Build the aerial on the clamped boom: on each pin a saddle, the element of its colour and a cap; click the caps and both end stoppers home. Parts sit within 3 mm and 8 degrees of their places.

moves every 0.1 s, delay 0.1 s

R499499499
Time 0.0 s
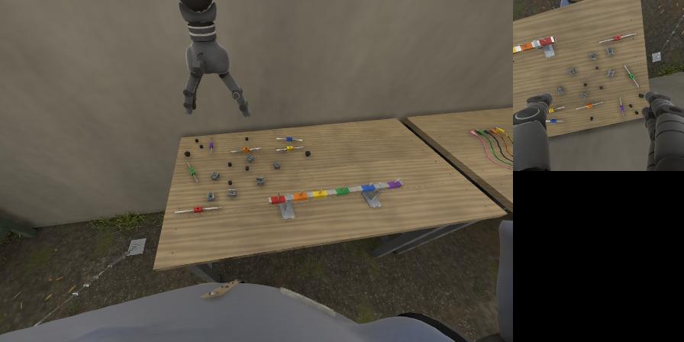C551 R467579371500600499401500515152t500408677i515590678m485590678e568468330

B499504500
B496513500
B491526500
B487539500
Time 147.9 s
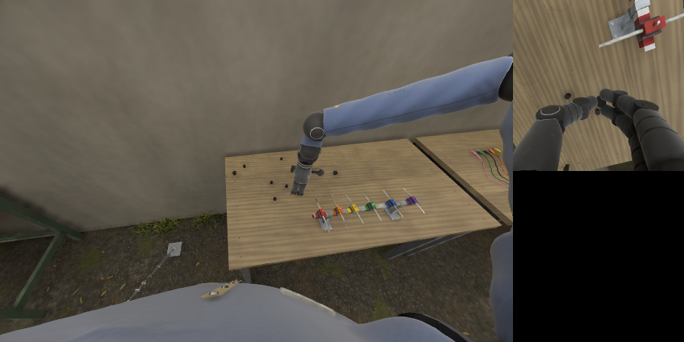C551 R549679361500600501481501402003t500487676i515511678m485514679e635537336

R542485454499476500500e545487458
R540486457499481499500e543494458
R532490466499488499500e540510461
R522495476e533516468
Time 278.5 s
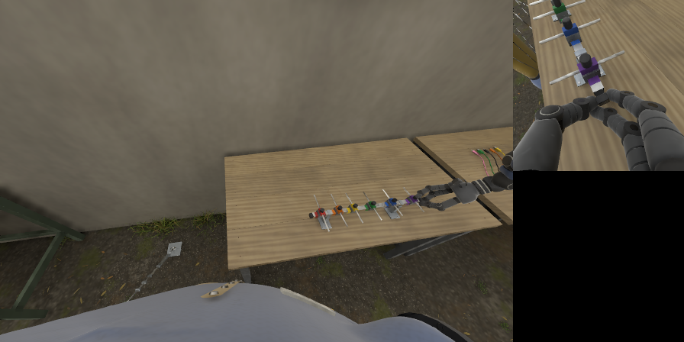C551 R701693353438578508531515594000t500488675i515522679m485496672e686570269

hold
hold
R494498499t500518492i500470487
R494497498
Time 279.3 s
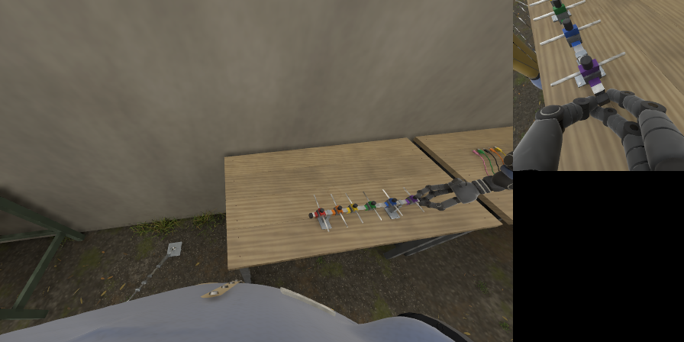C551 R700693353439579508532515594000t500488675i515522679m485496672e686569267

R492498498
hold
Rt500522488i500473490
R492498499
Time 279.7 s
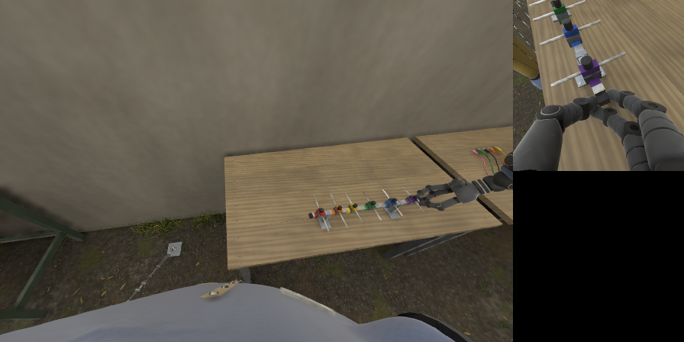C551 R700693353439579508532515594000t500488675i515523679m485496672e686569266

hold
R499498500
R504499501
R507499501
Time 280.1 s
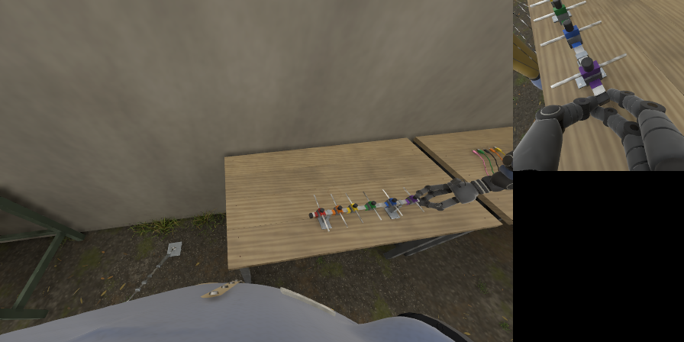C551 R700693353438578508531515594000t500489675i515522680m485497673e687569267

R509500501
R507500500
R504499499
hold
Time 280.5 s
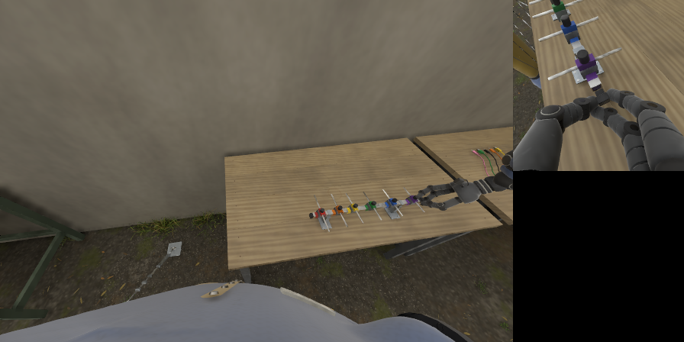C551 R704694353438578508531515594000t500489675i515523680m485497673e685570273

R498498498
R498499498
Rt500521489i500472488
hold
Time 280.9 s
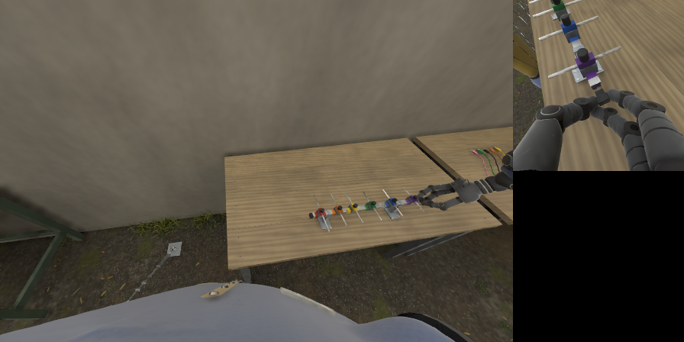C551 R705694354438578508531515594000t500489675i515523680m485497673e684570274

hold
hold
R496497497500501501500
R494497497499502501500
R494497497499502501500
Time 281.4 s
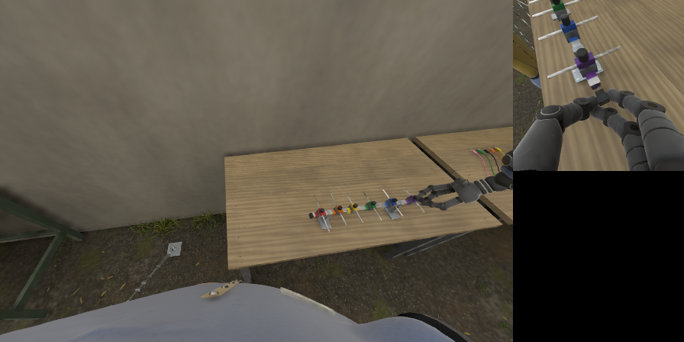C551 R704693354438578508531515594000t500489675i515523680m485497673e684571273

R493497498499502502500
R493497498
R494498498
R495498497
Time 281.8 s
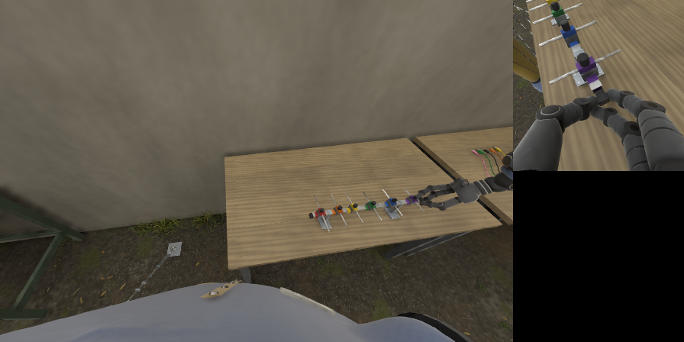C551 R702693353436577509533517593000t500489675i515523680m485497673e685571272

R495498497
R495498498
R495498498
hold
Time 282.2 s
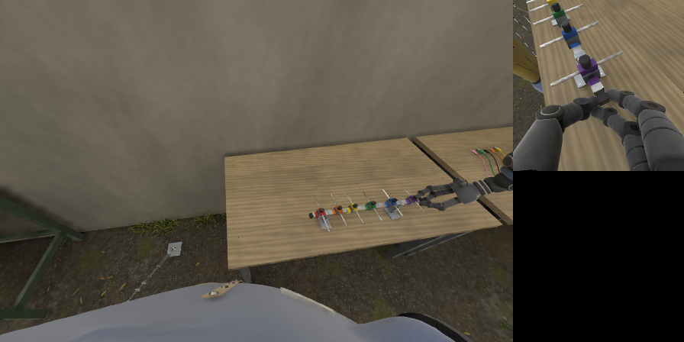C551 R701693353436577509534517593000t500489675i515523680m485497673e686571270

hold
R497498499
hold
hold
R496498498
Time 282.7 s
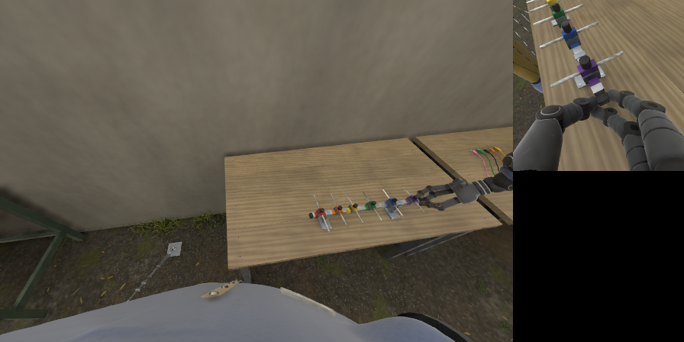C551 R701693353436577509534517593000t500489675i515523680m485497673e686571270

R495498498
R495498498
R494498498
hold
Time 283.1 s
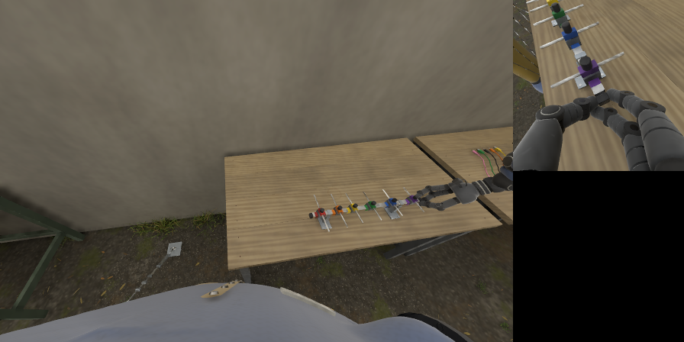C551 R700693353437577509534517593000t500489675i515523680m485497673e686571269

hold
hold
R495498499
R492498498
R491498498
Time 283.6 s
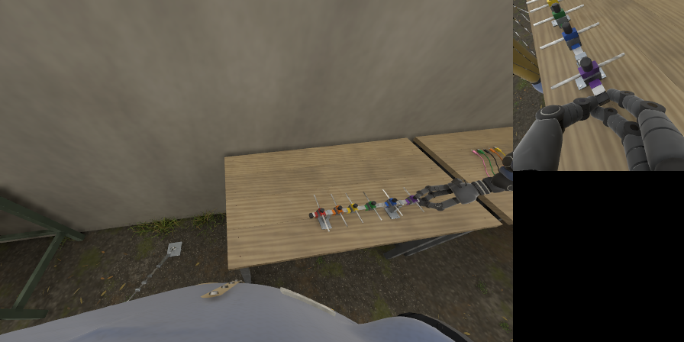C551 R700693353436577509534517593000t500489675i515523680m485497673e686571268

R489498498
R487498497
R486498497
R486498498
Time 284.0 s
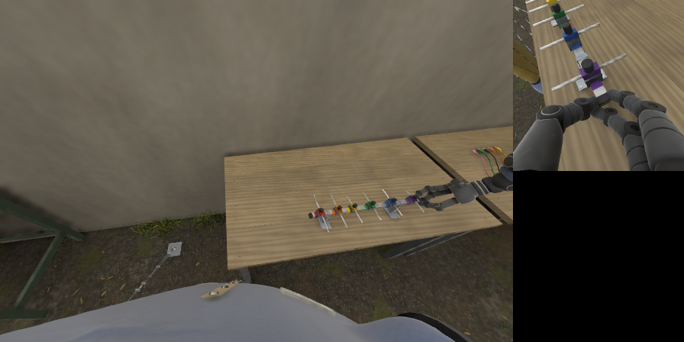C551 R698693352437577509534517592000t500491674i515524680m485498672e687570264

hold
hold
R495498499
R501498499
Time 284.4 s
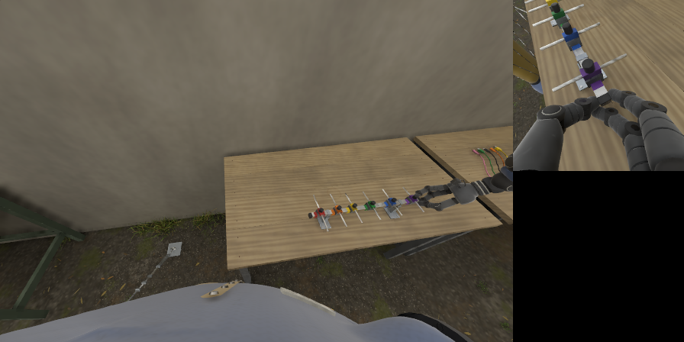C551 R697693352437577510535517592000t500491674i515525680m485498672e687570263

R502498499i500471489
Rt500520489
R500498498
hold
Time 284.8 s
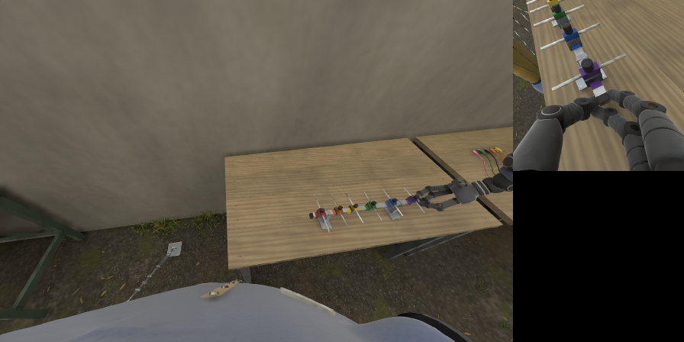C551 R700693352437577509534517593000t500490675i515523680m485497673e687571267

hold
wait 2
R498498499
hold
hold
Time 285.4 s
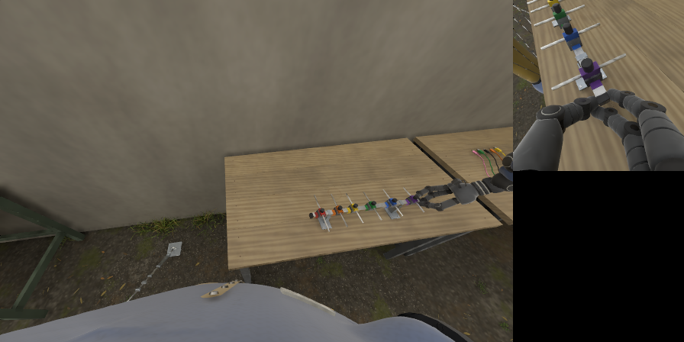C551 R699693352436577509533517593000t500490675i515523680m485497673e687571268

hold
R498498499
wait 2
Rt500520489m500493496
Rt500514492i500480493m500495497
Rt500503498i500494499m500500499
Rt500497500i500501500m500503500
Rt500496500i500502500m500505501
Rt500495500i500503499m500506501
Ri500503499m500507501
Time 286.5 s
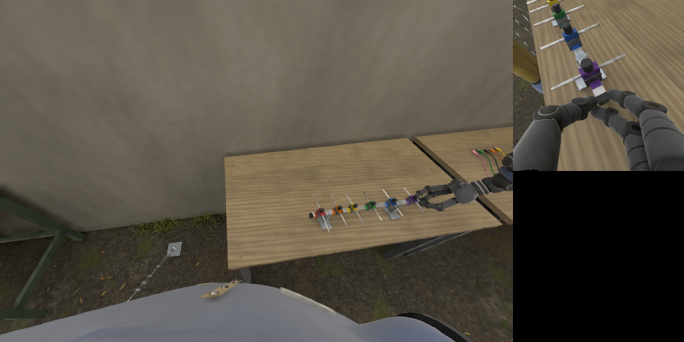C551 R699693353436577509533517593003t500486675i515525680m485498672e686571268

R499496499t500494500i500505499m500514503
R504489499t500486501i500511499m500533506
R508480499501499498500t500478501i500517499m500541506
R510467500501497492500t500474501i500521499m500548503
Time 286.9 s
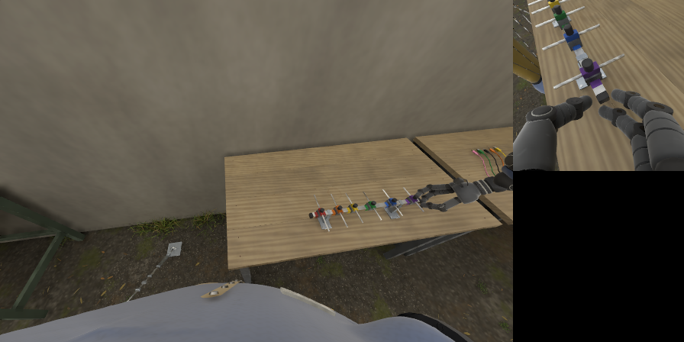C551 R701691353437577509533517593030t500474675i515534679m485519675e686570268

R510460499501496486500t500473501i500524499m500532501
R508457499501494480500t500473500i500525499m500524500
R506459499500492476500t500474500i500526499m500520500
R504461501499491475500t500474500i500523500m500523500e505474484
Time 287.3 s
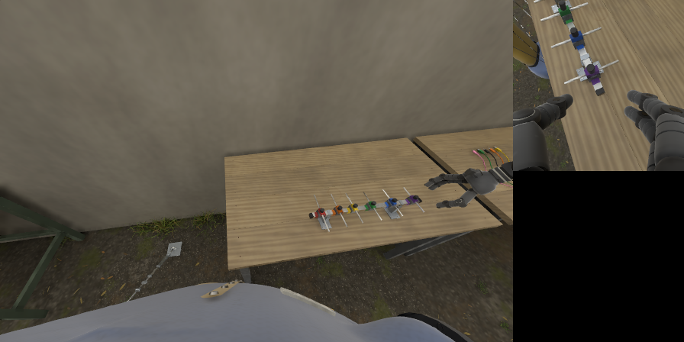C551 R706676353455589507530508595099t500440677i515563678m485561678e690560258

R504461502499491475500t500474500i500519501m500524500
R504463502498491476500t500483500i500513500m500514501
R504465501498492478500i500509500m500510500
R503471500498494484500t500495500
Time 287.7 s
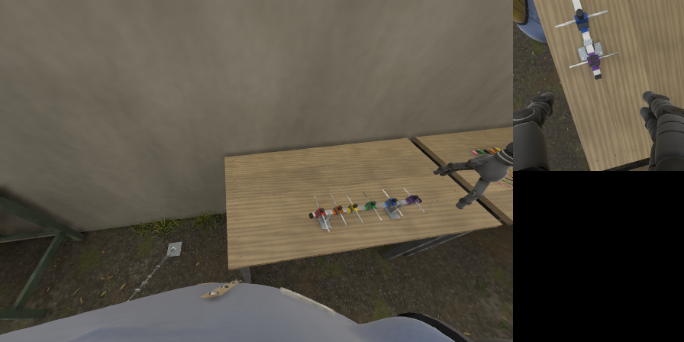C551 R710660354488599502518500598152t500411677i515587678m485587678e692551249

R502478499498497490500t500497500i500502500
R501488500
R499495500
hold
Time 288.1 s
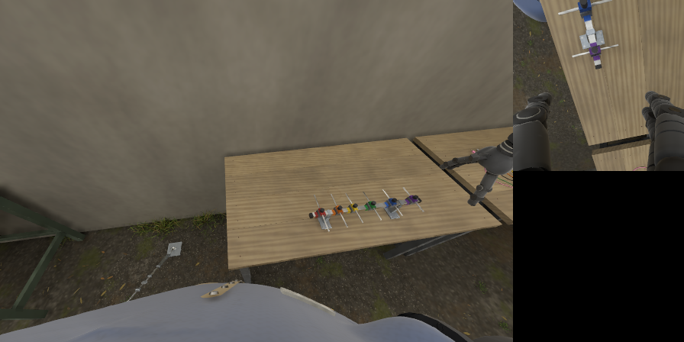C551 R711653354500600500514500599152t500408677i515591678m485590678e692548248

hold
hold
hold
hold
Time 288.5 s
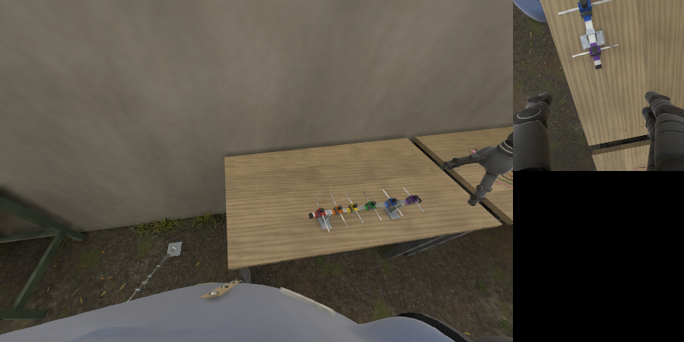C551 R711653354500600500514500599152t500408677i515590678m485590678e692548248

hold
hold
hold
hold
